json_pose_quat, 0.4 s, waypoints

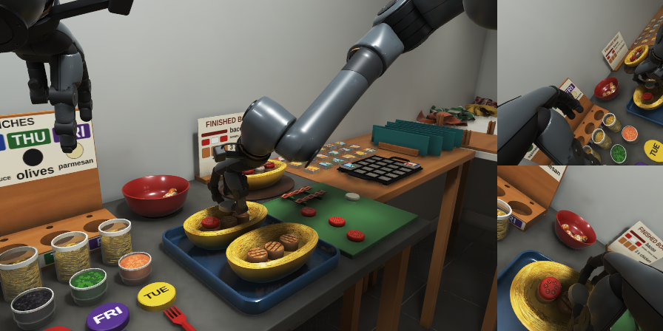R 524 37 75, 0 -1 -100, 97 -25 0, 17, tips 17 23 108, 26 68 109, 6 45 63, -13 42 57. L 481 336 299, 16 -8 -98, -86 47 -17, 75, tips 17 -1 124, 28 -93 125, 6 -92 125, -13 -40 66. Base. Camera 15 506 392, 66 -68 -31, -72 -70 1
{"right": {"position": [0.524, 0.037, 0.075], "rotation": [0.002, 0.791, 0.611, -0.001], "gripper": 0.017, "thumb": [0.017, 0.023, 0.108], "index": [0.026, 0.068, 0.109], "middle": [0.006, 0.045, 0.063], "ring": [-0.013, 0.042, 0.057]}, "left": {"position": [0.481, 0.336, 0.299], "rotation": [0.047, -0.507, 0.857, -0.073], "gripper": 0.075, "thumb": [0.017, -0.001, 0.124], "index": [0.028, -0.093, 0.125], "middle": [0.006, -0.092, 0.125], "ring": [-0.013, -0.040, 0.066]}, "base": [0.000, 0.000, 0.000]}

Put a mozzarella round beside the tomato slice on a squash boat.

{"right": {"position": [0.524, 0.036, 0.053], "rotation": [0.002, 0.791, 0.611, 0.000], "gripper": 0.014, "thumb": [0.017, 0.025, 0.107], "index": [0.026, 0.066, 0.108], "ring": [-0.013, 0.043, 0.057]}, "left": {"position": [0.480, 0.336, 0.299], "ring": [-0.013, -0.040, 0.067]}}
